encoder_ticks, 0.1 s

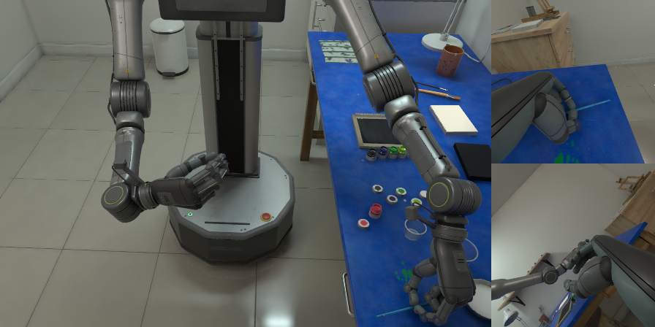R joints 31 0 51 111 -91 -16, 573 20 923, -68 71 18, 73 63 27, 22, tips 18 36 148, 28 76 149, 8 75 149, -12 48 79, -26 46 71. L joints 41 29 41 44 -45 9, 843 450 768, 14 -38 -91, -94 -34 0, 0, tips 21 -44 128, 23 -62 130, 8 -52 79, -11 -49 71, -25 -48 64. Torso joints 753. Camera 1259 119 1536, -74 -3 -67, -4 100 0
2405,2051,2633,3308,1013,1869,22,18,36,148,28,76,149,8,75,149,-12,48,79,-26,46,71,2512,2375,2514,2549,1535,2156,0,21,-44,128,23,-62,130,8,-52,79,-11,-49,71,-25,-48,64,753

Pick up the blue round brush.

2405,2051,2632,3308,1013,1869,22,18,36,148,28,76,149,8,75,149,-12,48,79,-25,47,71,2507,2384,2559,2535,1502,2186,0,21,-47,127,23,-60,129,8,-52,80,-12,-49,72,-25,-48,65,753
